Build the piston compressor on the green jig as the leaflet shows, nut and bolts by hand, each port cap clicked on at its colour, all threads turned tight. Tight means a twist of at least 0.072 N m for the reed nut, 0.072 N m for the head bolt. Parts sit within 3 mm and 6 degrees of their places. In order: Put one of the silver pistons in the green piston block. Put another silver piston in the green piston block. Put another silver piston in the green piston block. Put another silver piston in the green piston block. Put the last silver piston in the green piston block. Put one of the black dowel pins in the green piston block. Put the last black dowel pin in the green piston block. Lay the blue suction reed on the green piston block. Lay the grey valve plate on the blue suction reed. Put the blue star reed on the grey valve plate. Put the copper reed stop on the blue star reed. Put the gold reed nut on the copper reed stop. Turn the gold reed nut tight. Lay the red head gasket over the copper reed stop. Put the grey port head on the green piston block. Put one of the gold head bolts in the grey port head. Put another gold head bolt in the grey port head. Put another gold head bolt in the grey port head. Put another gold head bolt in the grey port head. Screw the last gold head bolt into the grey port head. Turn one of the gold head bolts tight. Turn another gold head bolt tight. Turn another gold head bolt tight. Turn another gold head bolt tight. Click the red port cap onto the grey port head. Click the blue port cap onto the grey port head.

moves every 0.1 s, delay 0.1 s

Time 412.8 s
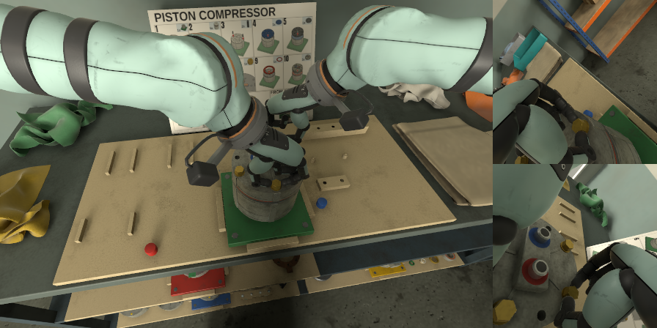C552 R516569325501600500402501521008t514523591i515550591m505536555e601527287 L512569301499600500404499472008t515476590i516449590m505463559e420504289 E499537

R498499499500449500500i500499500 L499498499501449500500t500495500i499499501
R498499498500458500500t500505499i500497499m500500504 L499498499501458500500t500498500
R499499498500477500500t501506497i501496497m500501498 L499498499501477500500t500499499i500502500
R500499499500502499500t501508497i501494497m500500497 L501498499501502500500t501496497i501505498m500500498
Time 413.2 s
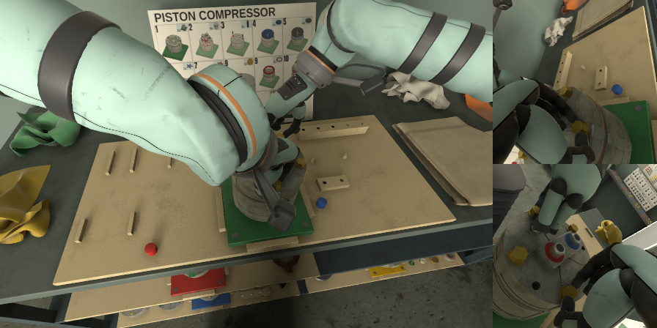C552 R515569325499600500409499459005t514524591i515549591m505536561e593533293 L512569300500600499439499421007t514475591i515448591m506463562e430493284 E499537

R500499500500530499500i501495498m500500497e518491489 L501499499501530501500t501494497i501506497m500500497
R501499500500548499500i501495498m500500497 L501499499500548501500
R501499499501553500500 L501499500500552500500t501493497i501505498m500500497e470547518
R501499499501552500500m500500497 L501499500500552499500
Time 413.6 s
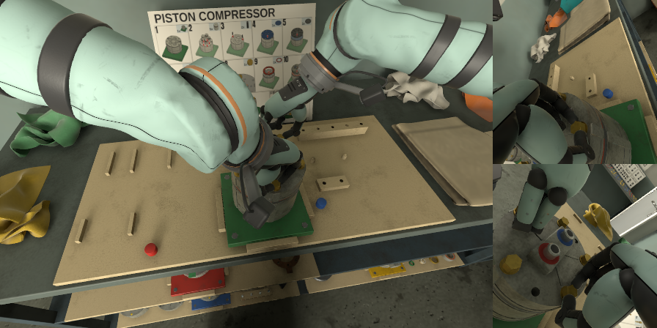C551 R515569326501600499400500492003t514526590i516548591m505536558e598529290 L512569300498600500416498446004t515474590i515452590m506463560e423500287 E499537

R501498499500551500500 L501499500499552499500m500500497
R501498498500543501500t501504499i501497499m500500499 L501498499499544499500t500496499i500503499m500500499
R500498498501525501500t500501500i500499500m500500501 L500498499499526498500t499500500i500501500m500500501
R499498498501502500500t500499500i500501500 L500499499500502499500t499501500i500499500m500500502
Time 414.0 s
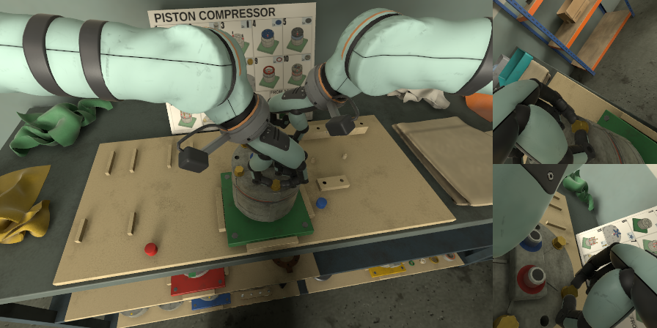C552 R516569326500600499421501561003t514526590i516548591m505536555e603518283 L513569300499600500401499517004t515473590i516452591m506463557e419519294 E499537

R498499498500473500500t500498500i499502500 L499499500500473500500t499502500i500498499
R498499498500454500500t500497500i500502499m500500501 L498499500500454500500t500502500i500498499
R499498499500449500500i500502500 L499498499500449500500t500502500
R499499499500448500500t501500500i500496501m500500506 L499498498500448500500t500496500i499498501m500500504
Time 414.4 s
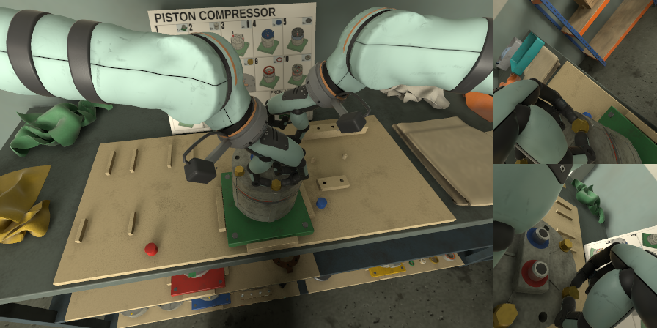C552 R516569325500600500406501534006t514524590i515550591m505536556e603522285 L512569301499600500401499486007t515475590i515450590m506463559e418511291 E499537

R498499499500448501500t501500500i500496501 L498498498501449500500
R498499498500454501500i500495500 L498497499502455500500t500498500i500500501m500500502
R499499498500472500500t500502499i500499498 L499498500501472500500t500497498i500503499m500500499
R500499499500490499500t500505498i501497497m500500499 L500498499501489501500t501494497i501506498m500500497
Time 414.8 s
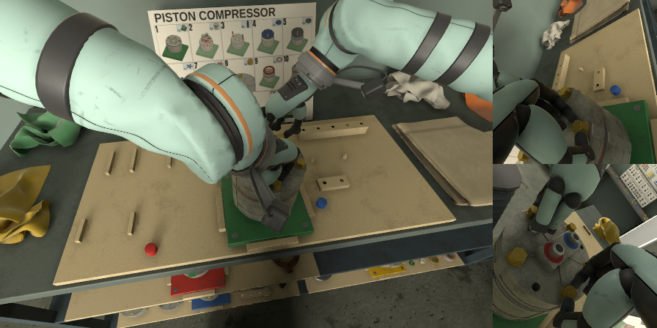C552 R515569325499600500408499460006t515523590i515548592m505536562e593532293 L512569300500600499437500422006t514474591i515448591m506463562e429494284 E499537

R500499499500498499500t500507497i501495496m500500497 L501498499501497501500t501494497i501505498
R500498499t500506498 Lt501493497i501505498m500500497
Rt500506498i501494497m500500497 Lm500500497
Rm500500497 Lt501493497
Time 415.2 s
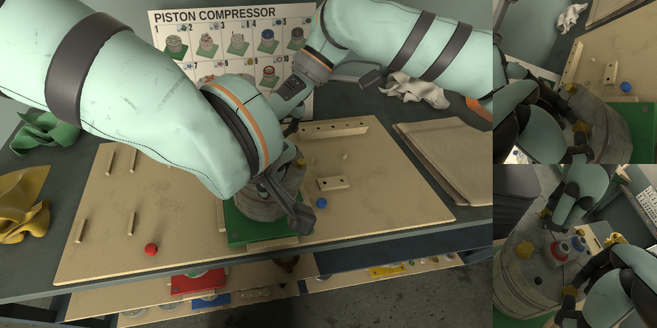C552 R515569325500600500412500452003t515526590i515548591m505536559e591532294 L512569300500600500445500416004t514474590i516452590m506463559e432492283 E499537

Lm500500497
Rm500500497 L500499499500501500500
R500499499500516500500e509495495 L501499499499517500500m500500498
R500499500500539500500 L502499499499539501500m500500498
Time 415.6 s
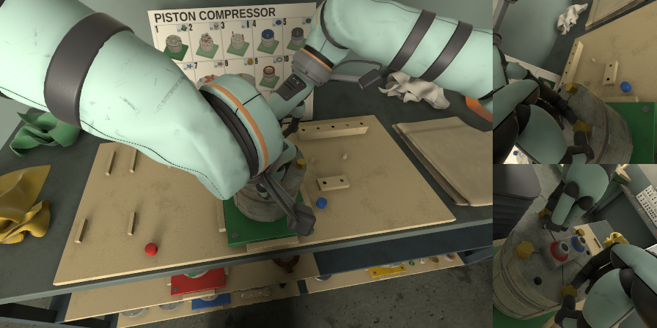C552 R515569325500600500412500452003t515526590i515548591m505536556e591532294 L512569300500600500445500416003t514473590i516452590m506463555e432492284 E499537

R501499500500551500500i501494497m500501498 L502499499500551500500e466541516
R501498499501553500500 L502499500500553499500e472551519
R501498499501551500500 L501499500500552499500m500499499
R501498498500550501500m500501499 L501499499500551499500
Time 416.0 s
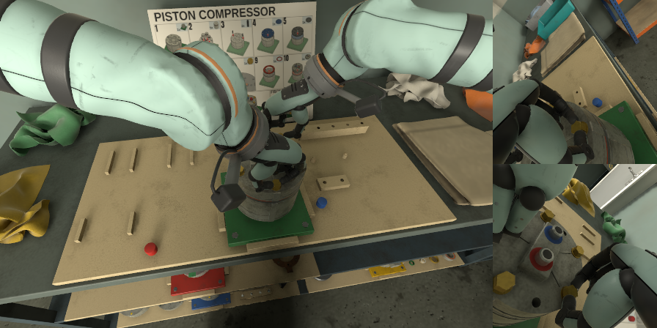C552 R516569325501600500402501519004t514526590i515548591m505537554e601524286 L512569300499600500405499470004t514473590i516452590m506463553e419507290 E499537

R501498498500538501500t501503499i501497499 L501499499499539499500t500497499i500502499
R500498498501519501500t500499500i500499500m500500501 L501499499499520499500t499500500i500501500m500501501
R499498498500493500500i500501500m500499501 L500499499500493500500t499502500i500499500
R499499498500465499500t500498500i499502500 L499499499500465501500t499502500i500498500
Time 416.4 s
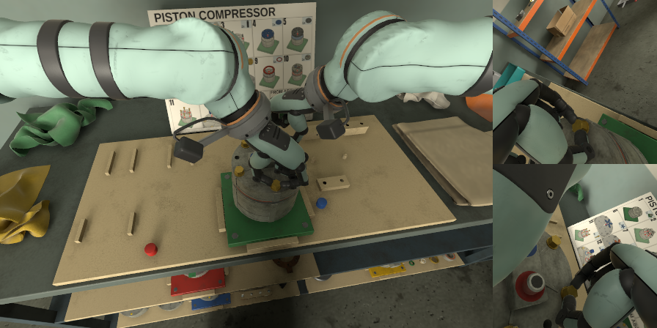C552 R516569325500600500426500567005t514526590i516548592m505538553e602515283 L513569300500600500403500524004t515473590i515451590m506463553e419522295 E499537

R498499498500451500500t500497500i500503499 L498499499500451500500t500503500i500497500
R498499499500448501500t500497500i500503499 L498498499501448499500
R499499499500448501500t501503499i501497499m500499508 L498498499501448500500t500495500i499499501m499500509
R499499498500449500500t501507498i501493498m500499506 L499498498500449500500t500495500i499499501
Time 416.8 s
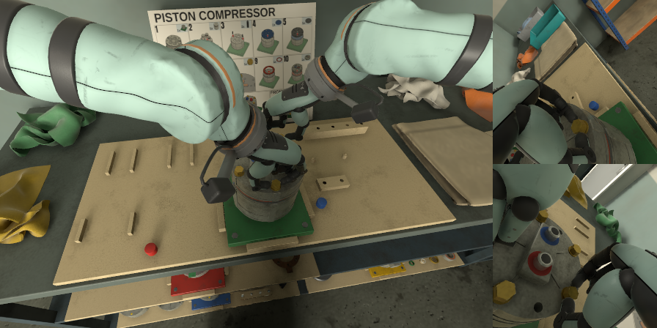C552 R515569325500600500400500499009t514522590i515551591m505537554e598528289 L512569301499600500412499452008t514477590i515448591m506463554e423500287 E499537

R498499498500460500500t501509497i501491497m500500502 L499498499501460500500t500498500
R499499499500479500500m500500497 L500498500502479500500t500499499i500502499m500499502
R500499499500505499500 L501498499501505500500t501496497i501505498m500500498
R500499500500533499500t500506498m500500497e518490489 L501499499500533501500t501493496i501507497
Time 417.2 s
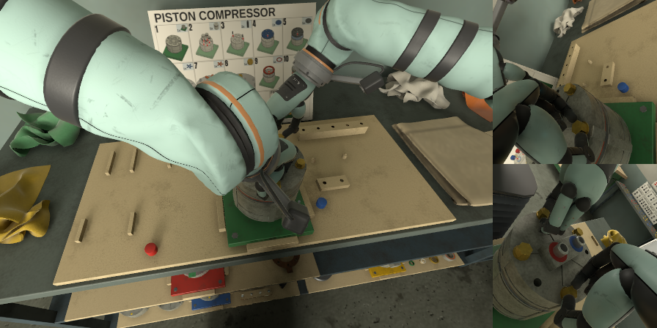C552 R515569325499600500411499455003t515526590i515548591m505536557e593531293 L512569300500600500442500418007t514476591i515448591m505464562e429494285 E499537

R500500500500549499500 L500499500500549501500i501505498m500500497
R501500500500553500500m500500498 L501499500500552500500t501493498i501504499m500500497e469549518
R501499499500552500500 L501499500500552499500
R501499499500551501500m500501498 L501499500499552499500m500500497
